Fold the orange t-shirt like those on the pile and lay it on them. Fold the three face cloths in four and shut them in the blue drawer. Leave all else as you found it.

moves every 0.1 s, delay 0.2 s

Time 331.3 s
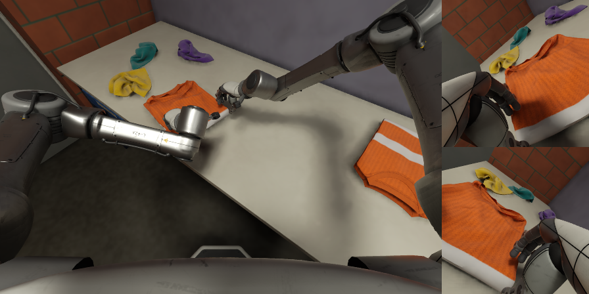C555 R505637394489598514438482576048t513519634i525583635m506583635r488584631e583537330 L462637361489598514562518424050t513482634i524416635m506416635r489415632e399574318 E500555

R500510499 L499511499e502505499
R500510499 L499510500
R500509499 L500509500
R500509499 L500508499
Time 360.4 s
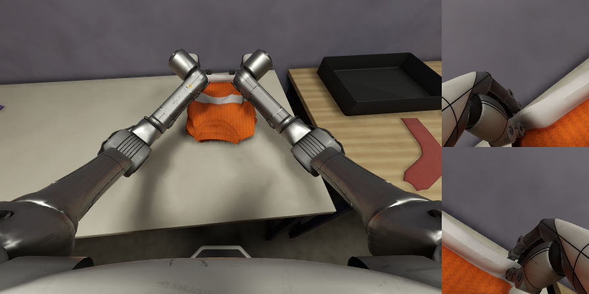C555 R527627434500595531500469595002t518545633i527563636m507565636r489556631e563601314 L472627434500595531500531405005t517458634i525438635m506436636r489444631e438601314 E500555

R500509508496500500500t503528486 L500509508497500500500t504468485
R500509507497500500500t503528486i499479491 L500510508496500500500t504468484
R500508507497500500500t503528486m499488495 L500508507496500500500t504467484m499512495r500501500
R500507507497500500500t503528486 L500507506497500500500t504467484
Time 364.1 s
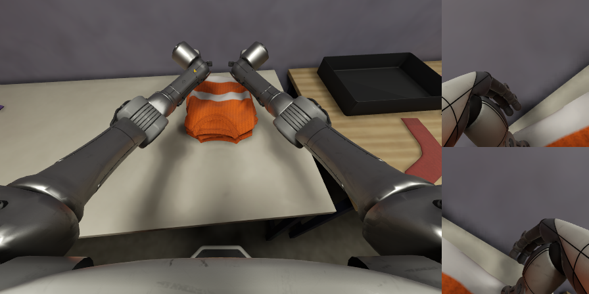C555 R527628448500596529500471596045t514520634i525582636m507582636r489582631e551585323 L472628448500596530500530404049t513482634i525417635m507417635r488416632e450585323 E500555

R500483495502500500500 L500482495502500500500
R500483495502500500500 L499482495502500500500
R500482495502500500500 L500483494502500500500
R500484494502499500500 L500485494502501500500
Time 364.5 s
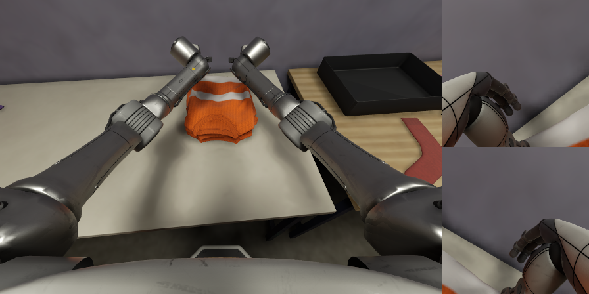C555 R527622447500595532501468595049t513518634i525583636m507583636r489584631e554587322 L472621447500595532500532405049t513482634i525417635m507417635r488416632e445587323 E500555

R501486494 L499486494
R502487493500499500500 L498488493
R502487492499499500500 L496490492499501500500
R503488490499498500500 L494490491
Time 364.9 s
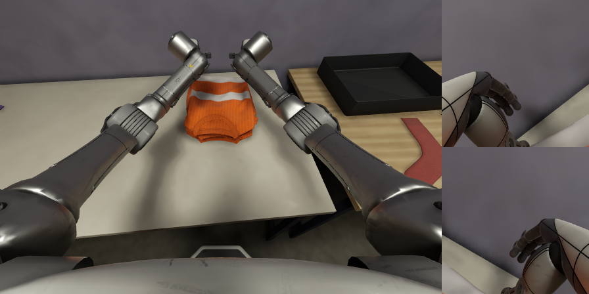C555 R528616445500594534500466594049t513518634i525583636m507583636r489584631e558589322 L472616445500594534499534406049t513482634i525417635m507417635r488416632e442589322 E500555

R505488488 L492489490499501500500
R506489487499498500500 L490490489499501500500
R506488486 L488490487499501500500
R507489484499499500500 L485491486499501500500e482503497
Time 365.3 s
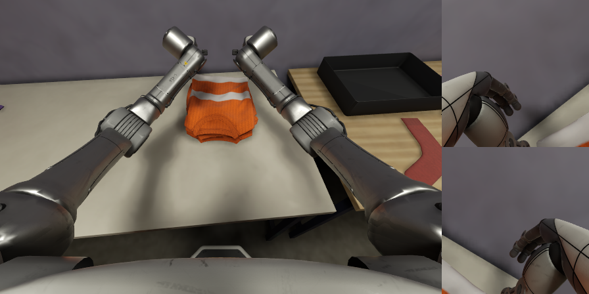C555 R530611441499594533497467594049t513518634i525583636m507583636r489584631e563592320 L469612442501594533498533406049t513482634i525417635m507417635r488416632e437592320 E500555

R508489482499498500500e516505496 L484491485499501500500
R510489480e518505496 L481491484499501500500
R510489479498498500500 L480491482499501500500
R511490478 L478491481499501500500
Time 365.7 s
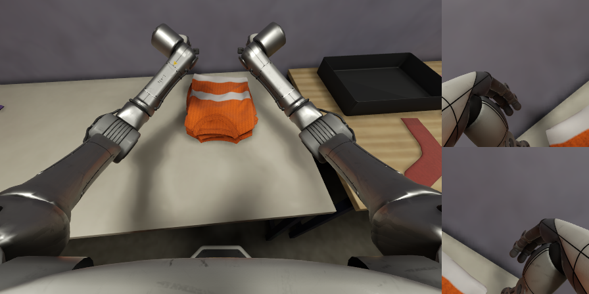C555 R533606434499595532495468595049t513518634i525583636m507583636r489584631e571595317 L462608436501595532496532405049t513482634i525417635m507417635r488416632e428595318 E500555

R512490476499498500500 L476492480498501500500
R514491475 L474492479498501500500
R514491474498499500500 L473493478499501500500
R514491472498498500500 L471493477499501500500
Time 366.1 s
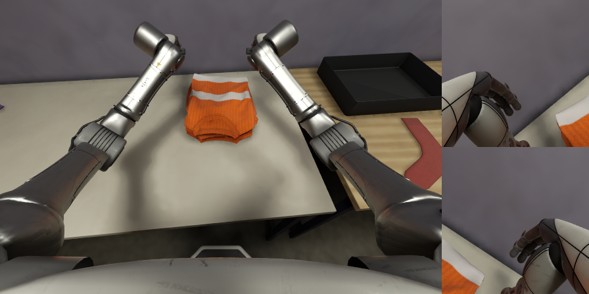C555 R538603424498595531493469595049t513518634i525583636m507583636r489584631e579599313 L452605428501595530495530405049t513482634i525417635m507417635r488416632e418599313 E500555

R515491470498498500500 L468493475498501500500
R517492469 L467493474498502500500
R517493468498499500500 L465494473
R518493466498498500500 L464495472499501500500
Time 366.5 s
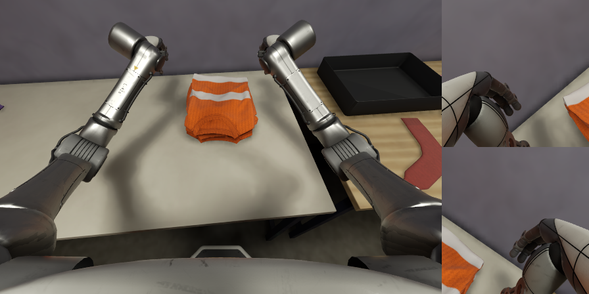C555 R546599410497596529491471595049t513518634i525583636m507583636r489584631e587604307 L437602416502596529493529405049t513482634i525417635m507417635r488416632e406602306 E500555

R519493465 L463495471
R520493464499498500500e524505482 L461495470498501500500
R521494463498498500500 L459496469
R521495461 L458496468499501500500e466497472
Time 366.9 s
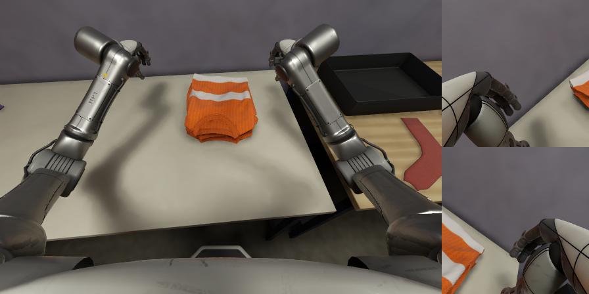C555 R554596395497596528488471595049t513518634i525583636m507583636r489584631e597608299 L420601404502596528492528404049t513482634i525417635m507417635r488416632e393604296 E500555

R521496460498499500500 L457497467499501500500
R523496459498498500500 L455498466498501500500
R521497462 L458498468
R517499469 L467498475499501499500
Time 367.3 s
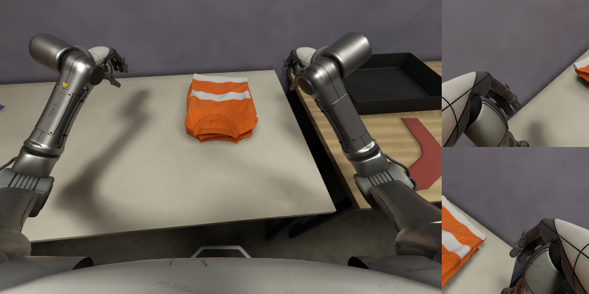C555 R562595380496596527486473595049t513518634i525583636m507583636r489584631e607611289 L404600392502596527490527404049t513482634i525417635m507417635r488416632e378603282 E500555

R512499480498499500500 L478499484
R506500491 L490500493499500500500
hold
R501500500500500500500
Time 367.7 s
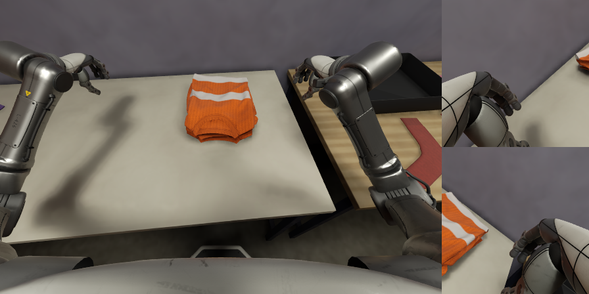C555 R567594372496597526485474595049t513518634i525583636m507583636r489584631e612612283 L394600385503596526489526404049t513482634i525417635m507417635r488416632e372602274 E500555

hold
hold
hold
hold
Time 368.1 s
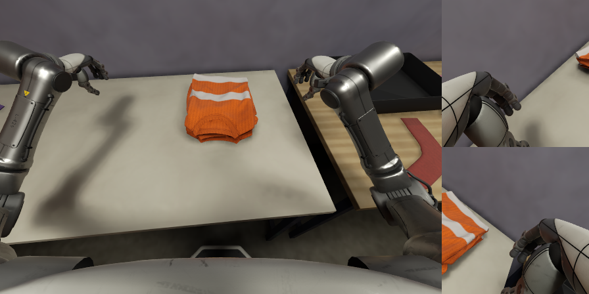C555 R567595372496597526485474595049t513518634i525583636m507583636r489584631e612612283 L394600385503597526490526404049t513482634i525417635m507417635r488416632e372602274 E500555

hold
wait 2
R495501506t500499500i500501500m500501500r500501500 L512500505t500501500i500499500m500499500r500499500
R489503514499501500500 L524501511499499500500t500502500i500498500m500498500r500498500
R483506524498502500500t500498500i500503500m500503500r500503500 L536503518t500503500i500497500m500497500
